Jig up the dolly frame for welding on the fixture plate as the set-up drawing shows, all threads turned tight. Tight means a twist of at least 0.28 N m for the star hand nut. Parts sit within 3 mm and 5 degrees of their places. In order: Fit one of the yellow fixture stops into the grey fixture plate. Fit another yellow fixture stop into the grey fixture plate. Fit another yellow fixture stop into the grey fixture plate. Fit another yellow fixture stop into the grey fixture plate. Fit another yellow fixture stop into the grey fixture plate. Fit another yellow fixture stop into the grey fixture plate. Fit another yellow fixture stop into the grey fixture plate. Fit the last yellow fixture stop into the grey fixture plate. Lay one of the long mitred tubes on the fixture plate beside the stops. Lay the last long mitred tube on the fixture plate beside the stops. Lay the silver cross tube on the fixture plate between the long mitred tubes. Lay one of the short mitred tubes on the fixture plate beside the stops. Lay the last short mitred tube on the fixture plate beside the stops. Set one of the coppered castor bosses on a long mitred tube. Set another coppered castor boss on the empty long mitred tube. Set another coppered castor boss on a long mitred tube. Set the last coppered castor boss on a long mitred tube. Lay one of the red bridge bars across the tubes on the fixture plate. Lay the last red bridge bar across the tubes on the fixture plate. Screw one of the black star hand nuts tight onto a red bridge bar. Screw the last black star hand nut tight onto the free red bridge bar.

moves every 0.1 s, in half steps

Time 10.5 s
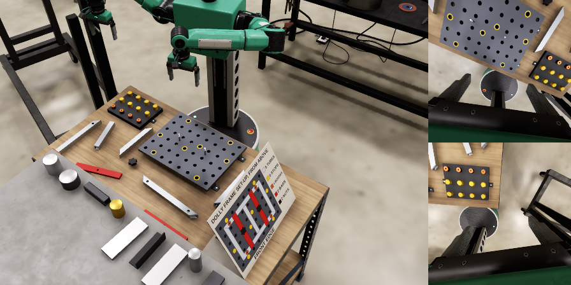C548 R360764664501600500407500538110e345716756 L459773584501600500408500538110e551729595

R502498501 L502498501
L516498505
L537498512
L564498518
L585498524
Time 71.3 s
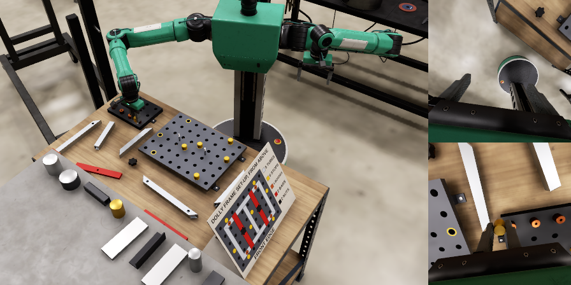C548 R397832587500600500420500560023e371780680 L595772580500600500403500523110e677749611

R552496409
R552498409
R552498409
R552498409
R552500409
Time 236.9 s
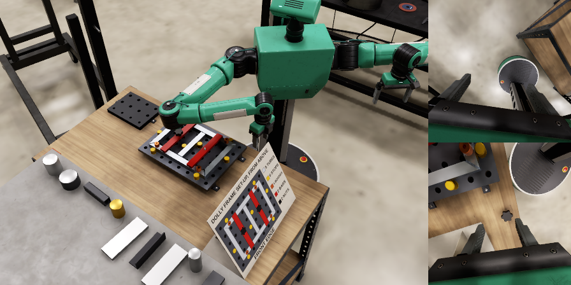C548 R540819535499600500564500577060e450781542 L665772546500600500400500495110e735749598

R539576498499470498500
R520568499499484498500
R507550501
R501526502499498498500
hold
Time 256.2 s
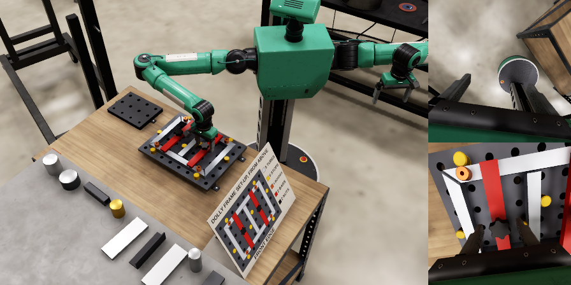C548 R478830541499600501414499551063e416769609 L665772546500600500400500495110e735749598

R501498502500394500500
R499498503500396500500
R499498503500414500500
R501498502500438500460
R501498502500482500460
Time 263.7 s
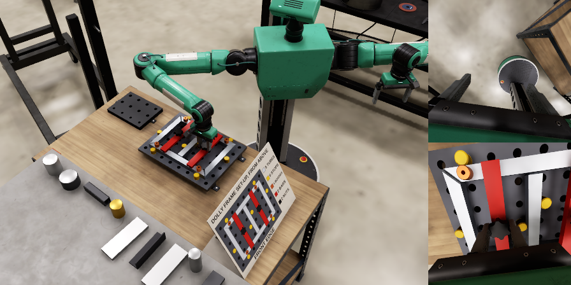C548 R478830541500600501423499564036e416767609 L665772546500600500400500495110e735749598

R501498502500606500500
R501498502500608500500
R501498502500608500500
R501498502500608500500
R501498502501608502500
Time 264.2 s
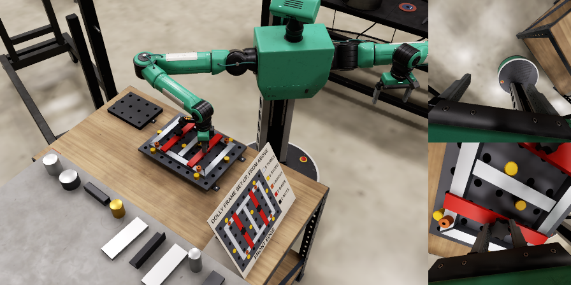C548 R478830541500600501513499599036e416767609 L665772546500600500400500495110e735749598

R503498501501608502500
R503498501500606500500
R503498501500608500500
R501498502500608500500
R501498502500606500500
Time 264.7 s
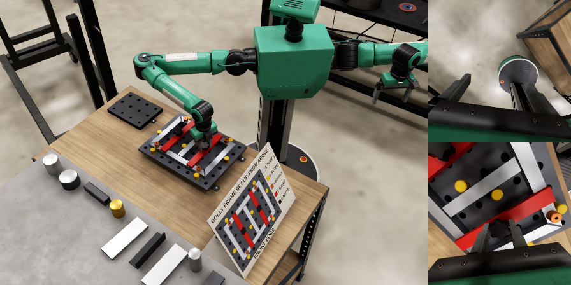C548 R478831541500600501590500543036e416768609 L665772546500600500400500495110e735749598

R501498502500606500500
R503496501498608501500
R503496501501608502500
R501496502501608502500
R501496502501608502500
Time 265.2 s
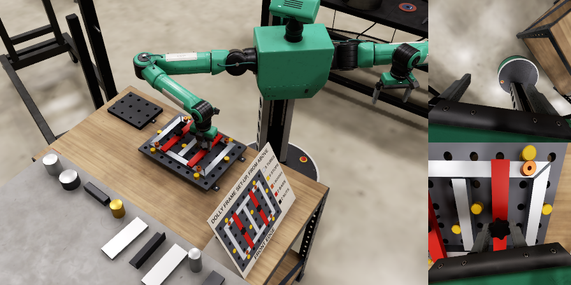C548 R478831541500600501585500447036e416767609 L664772546500600500400500495110e735749598

R501496502501606502500
R501496502501608502500
R501496502501608502500
R501496502501608502500
R501496502501606502500
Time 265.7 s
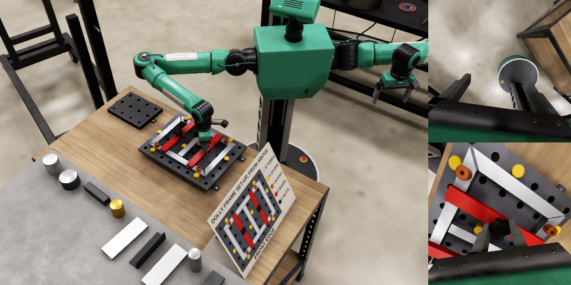C548 R478831541500600500501500400036e416767609 L665772546500600500400500495110e735749598

R501496502501604502500
R501496502500586500500
R501496502500562500500
R501496502500534500500
R503496501500512500500
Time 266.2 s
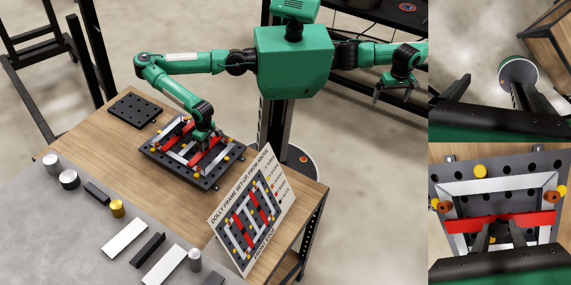C548 R478831541500600500445500416036e416767609 L665772546500600500400500495110e735749598

hold
hold
R501496502500484500528
R501498502500464500500
R502498504500432500500
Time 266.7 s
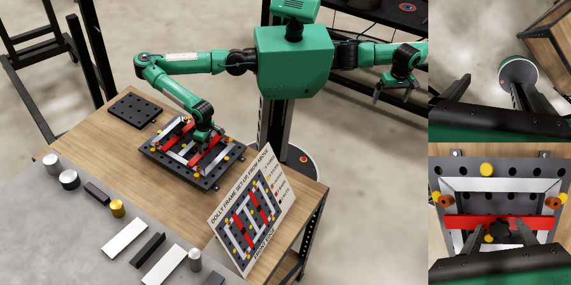C548 R478831541500600501462500408064e416767609 L665772546500600500400500495110e735749598

R502500504500406500500
R501498502500392500500
R499498503500390500500
R499498503500388500500
R501500502500390500500
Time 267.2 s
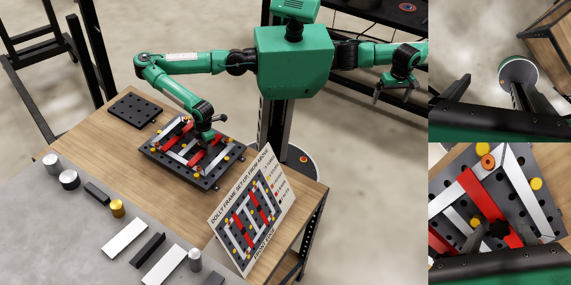C548 R478831541500600501558501418064e416767609 L665772546500600500400500495110e735749598

R501500502500390500500
R499498503500390500500
R499498503500390500500
R501498502500390500500
R501498502500390500500
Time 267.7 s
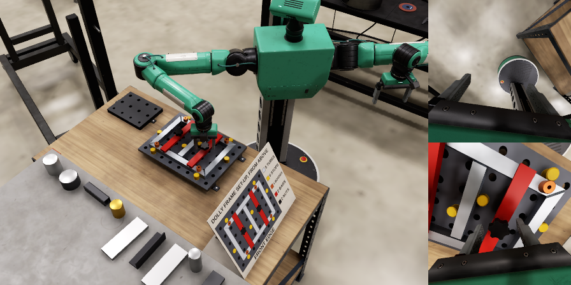C548 R478831541499600501600501507064e416768609 L665772546500600500400500495110e735749598

R501498502500390500500
R499498503500390500500
R499498503499388498500
R501498502499388498500
R501500502500390500500
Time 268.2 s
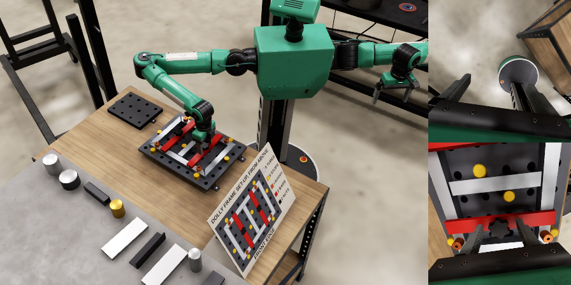C548 R478830541500600500545500589064e416767609 L665772546500600500400500495110e735749598

R501500502500390500500
R499498503500390500500
R499498503500390500500
R501498502500388500500
R501498502500390500500
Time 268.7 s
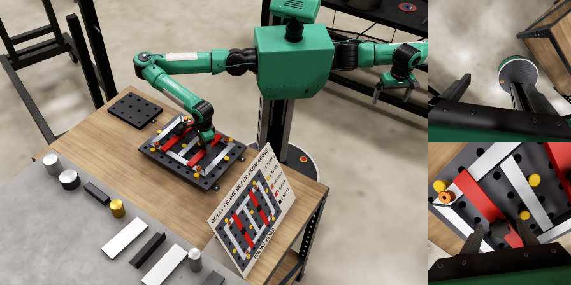C548 R478831541500600500447499585064e416767609 L665772546500600500400500495110e735749598

R499498503500388500500
R499498503500390500500
R501498502500394500500
R501498502500412500500
R499500503500438500460
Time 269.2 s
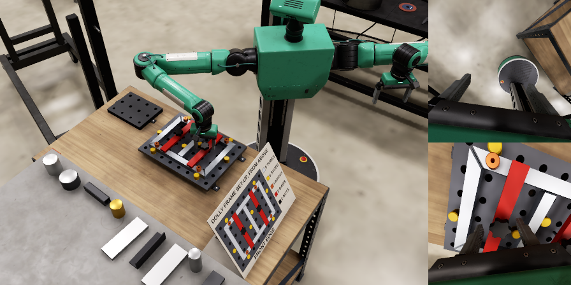C548 R478831541500600501400500510064e416767609 L665772546500600500400500495110e735749598

R499500503500480500460
R501498502500522500460
R501498502500562500462
R503498501500588500500
R503498501500600500500
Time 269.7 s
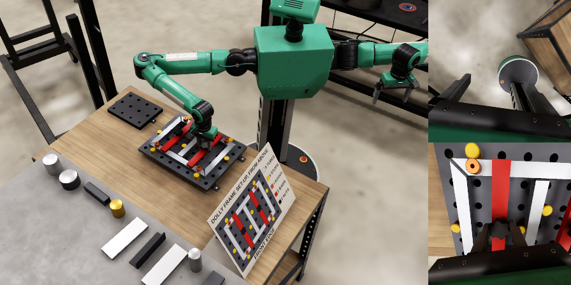C548 R478831541500600501414499550036e416767609 L664772546500600500400500495110e735749598

R501498502500602500500
R501498502500602500500
R501498502500602500500
R501496502500600500500
R501496502501602502500
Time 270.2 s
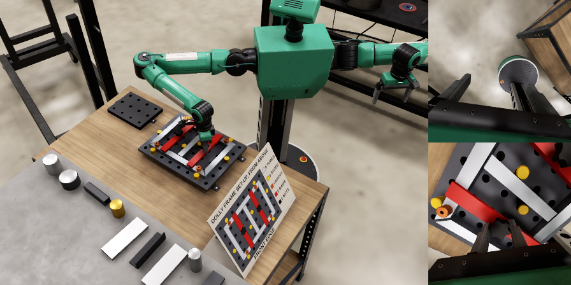C548 R478831541500600501490499600036e416767609 L665772546500600500400500495110e735749598

R501496502501602502500
R501496502500600500500
R501496502500600500500
R501496502500602500500
R501496502500602500500e499512498
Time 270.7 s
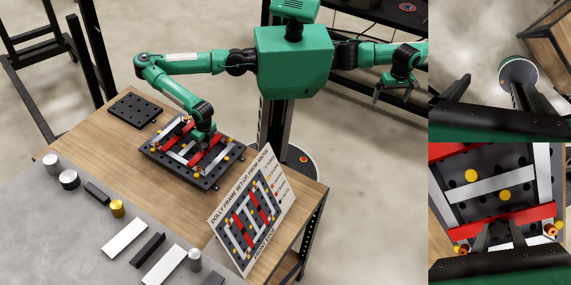C548 R478831541500600501575500566036e416767609 L665772546500600500400500495110e735749598

R502496504500602500500
R502496504500602500500
R502496504500600500500
R502496504501602502500
R502496504501602502500
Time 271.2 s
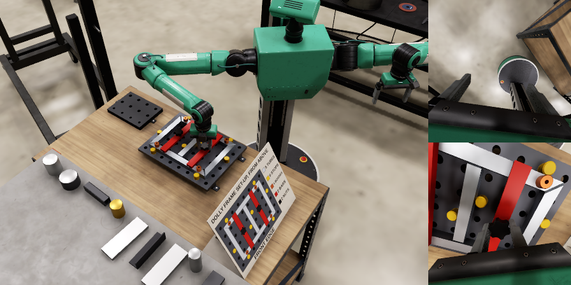C548 R478831541500600501598500478036e416768609 L664772546500600500400500495110e735750598

R502496504501600502500
R502496504501598502500
R502496504501586502500
R502496504501572502500
R504496503501556502500
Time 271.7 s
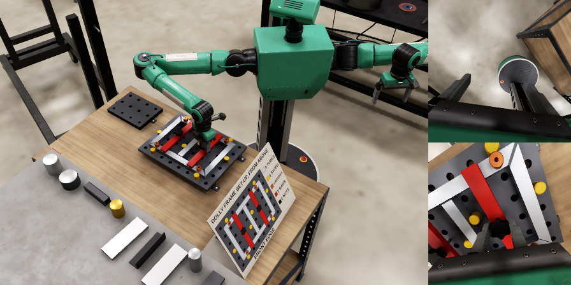C548 R478831541500600500555500417036e416767609 L664772546500600500400500495110e735750598

R504496503500544500500
R504496503500528500500
hold
hold
R504496503500506500516
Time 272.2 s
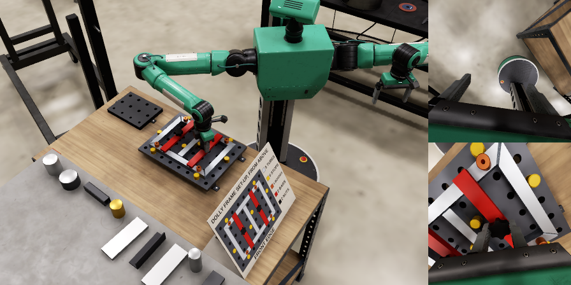C548 R478831541499600500543501410036e416768609 L664772546500600500400500495110e735750598

hold
hold
hold
R499496503
R499478503
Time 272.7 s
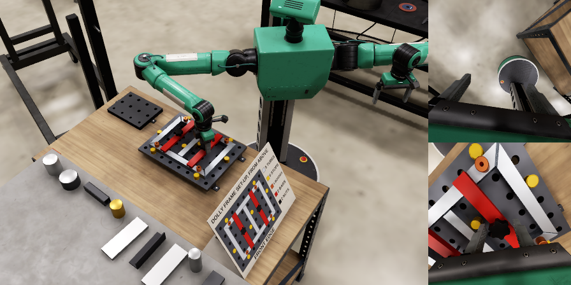C548 R478830541499600501541501409052e416768609 L665772546500600500400500495110e735750598

R497454504
R487432506500498500500
R474420511500492500500
R451428523500486500500
R430440531500480500500e524388587
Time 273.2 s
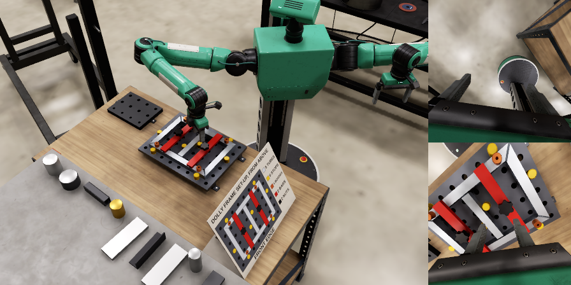C548 R470812544499600500548501412052e417754618 L665772546500600500400500496110e735750598

R417456535500476500500e530408595
R411474536502474499500
R404482537500472500500
R405484539500470500500
R405484539500472500500
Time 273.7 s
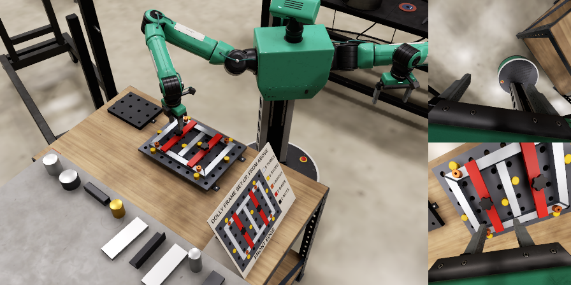C548 R445805554500600500569500427052e425735642 L665772546500600500400500495110e735750598

R407484538500472500500
R409486537500472500500
R407486538501472502500e514504540
R407484538499472503500
R406484536498472501500
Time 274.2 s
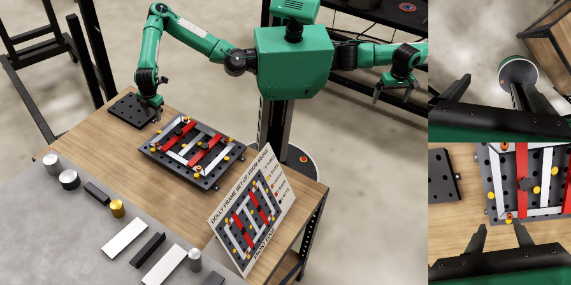C548 R420802564500600500585500447052e431734655 L665772546500600500400500495110e735750598

R409484537500472500500
R416486533501474502500
R435488526501480502500
R454492519501486502500
R477494512499492503500
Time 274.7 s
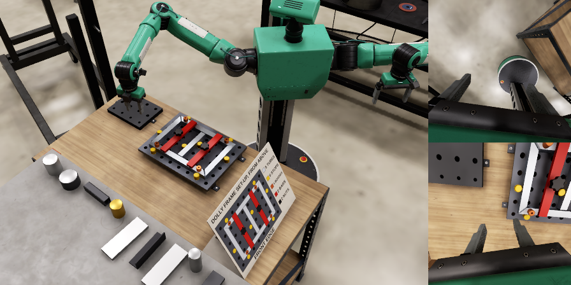C548 R402799571500600500593500464052e432735658 L664772546500600500400500495110e735750598

hold
hold
R501498502500500500500
hold
hold
